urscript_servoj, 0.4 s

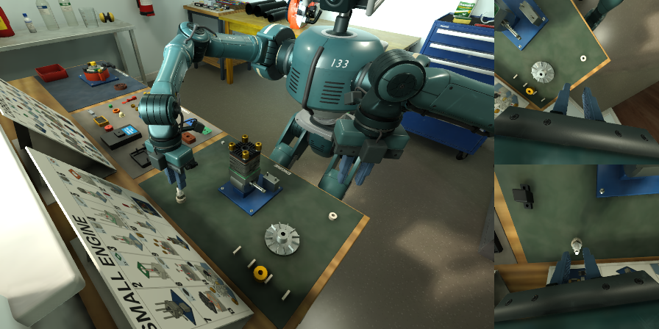R joints 106 14 -116 61 -66 79 33, 580 -103 74, 0 0 -100, -14 99 0, 25. L joints 111 59 -88 114 -71 103 -86, 386 248 187, -1 0 -100, -59 81 0, 25. Torso joints 264. Base. Camera 791 319 528, -56 -49 -67, -67 74 2
servoj([1.8431, 0.2434, -2.0167, 1.0649, -1.1464, 1.3824, 0.5812]) # right
rq_move(198) # right
servoj([1.9354, 1.0245, -1.5378, 1.9897, -1.2455, 1.8062, -1.5080]) # left
rq_move(198) # left
set_torso([0.264])
set_base([0.000, 0.000, 0.0000])

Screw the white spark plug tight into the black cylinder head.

servoj([1.7994, 0.2372, -2.0330, 1.0690, -1.1742, 1.3381, 0.5842]) # right
